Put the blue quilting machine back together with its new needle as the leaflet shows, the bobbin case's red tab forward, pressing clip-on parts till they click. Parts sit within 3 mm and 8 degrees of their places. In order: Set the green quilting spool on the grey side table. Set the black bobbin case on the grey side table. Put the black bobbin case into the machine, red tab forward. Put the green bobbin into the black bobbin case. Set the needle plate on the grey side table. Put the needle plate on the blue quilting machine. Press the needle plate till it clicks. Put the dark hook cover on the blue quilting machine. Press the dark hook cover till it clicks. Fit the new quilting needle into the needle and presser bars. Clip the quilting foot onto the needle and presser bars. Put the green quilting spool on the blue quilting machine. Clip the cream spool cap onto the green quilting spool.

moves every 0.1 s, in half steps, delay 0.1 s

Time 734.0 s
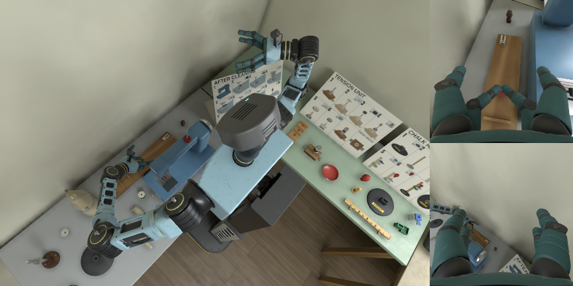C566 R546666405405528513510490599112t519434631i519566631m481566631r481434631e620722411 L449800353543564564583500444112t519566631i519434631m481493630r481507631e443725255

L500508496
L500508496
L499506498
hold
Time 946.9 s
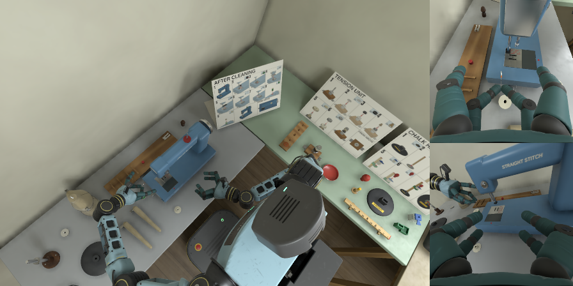C566 R520783319412528539547533582048t519469616i519533618m481533618r481464621e635750331 L455791314548561562580497441112t519566631i519434631m481493631r481507631e464734214

R486502502476494514500t500508495i500492493m500492493r500509491 L558484446510490487500e510492412
R486500502476494514500t500510498i500492496m500492496r500508494 L568486449509488485500
R484500502476494516500t500510499i500490498m500491498r500508497 L573490451509488485500
R484500502476494516500t500505500i500494499m500494499r500509499 L580492457509488485500
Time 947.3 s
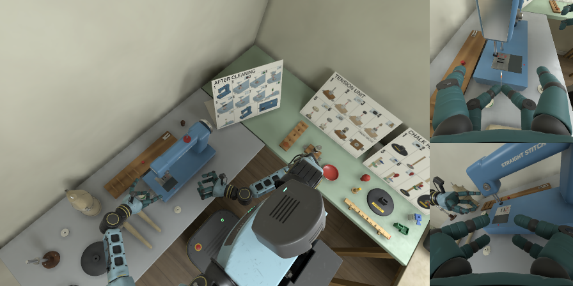C566 R517783319409526532541548578026t519480609i519523610m481522609r481476610e635749332 L463788306547555569584495446112t519566631i519434631m481493631r481507631e466733200

R484502502476494516500t500503500i500495500m500495500r500505500 L583494460510488487500
R486502502476494516500i500496500m500496500r500505500 L586496467510488487500
R486502503476494516500t500502499i500497499m500498499r500502498 L586498473508488488500
R486502503476494516500t500505496i500493495m500493495r500507495 L585500481507488486500
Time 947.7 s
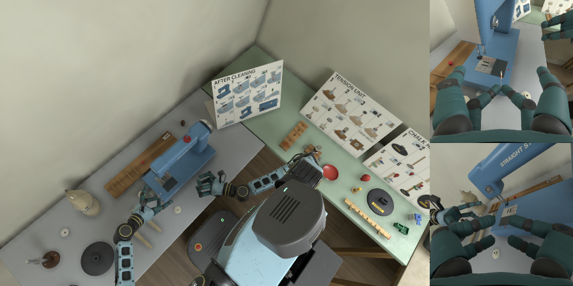C566 R514783319406522527535560573016t519485609i519517609m481517609r481483609e634749332 L474787300546549574587492451112t519566631i519434631m481493631r481507631e469732191

R484502502474494515500t500502499i500497498m500497498r500503498 L583500488508488488500
R484502502474494515500t500503498i500494497m500494497r500506497 L581500493508490488500
R484502502474494515500t500497503i500502503m500502503r500499503 L576502497508490488500
R484502502476494516500 L572502503508490488500
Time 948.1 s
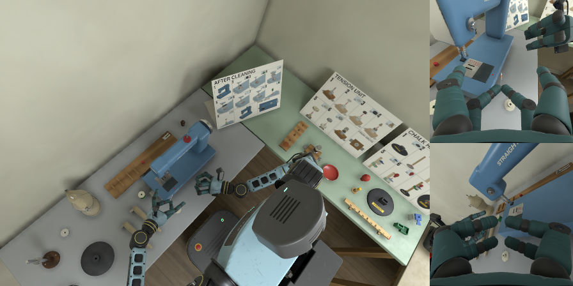C566 R511783320403516520526573563007t519488607i519511606m481511606r481488606e632750333 L489787298544542579590487458112t519566631i519434631m481493631r481507631e473732185

R484502502476494516500r500497503 L568504507507490491500
R484502502476494516500 L561504512507490491500
R484502502476494516500 L553502513507492491500
R486500502476494516500 L545502514505492491500
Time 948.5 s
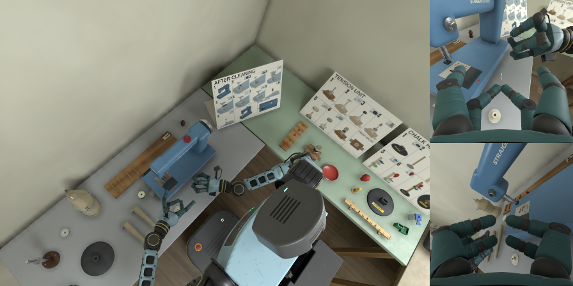C566 R509784320402511516518582555013t519485609i519514609m481514609r481486609e631750333 L498788299542537583591484462112t519566631i519434631m481493631r481507631e476735184

R486502502478494515500 L538502515504494494500e510518509
R491500499483496511500 L528502510503496497500e505510507
hold
R499500498
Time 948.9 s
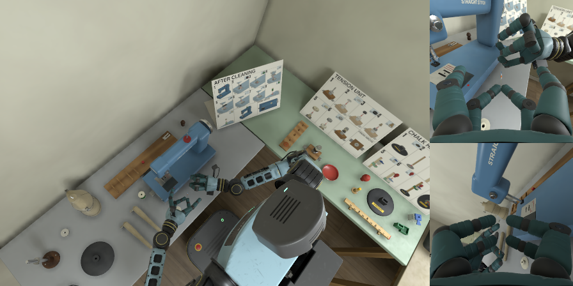C566 R506784320401504512509589544013t519485609i519514609m481514609r481486609e627751335 L505788302540533585592481465112t519566631i519434631m481493631r481507631e478738185

hold
hold
hold
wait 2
R503498501 L502500499
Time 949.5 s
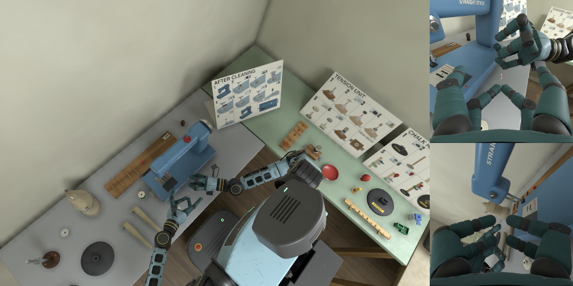C566 R506784320401503512508590543013t519485609i519514609m481514609r481486609e627751336 L505788302540533586592481465112t519566631i519434631m481493631r481507631e478738185

hold
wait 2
Lt500506497i500497498m500501499r500499499
Li500496498r500500499
Lt500506497i500496498m500502499
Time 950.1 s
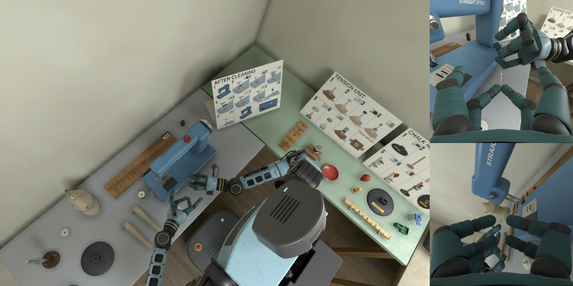C566 R506784320401504512508590543013t519485609i519514609m481514609r481486609e627751336 L505788302540533586592481465112t519570629i519432630m481492631r481507631e479739185

Lt500506497i500496498m500503499r500499499
Lt500506497i500496498m500504499r500498499
Lt500506497i500496498r500497499
Lt500506497i500496498
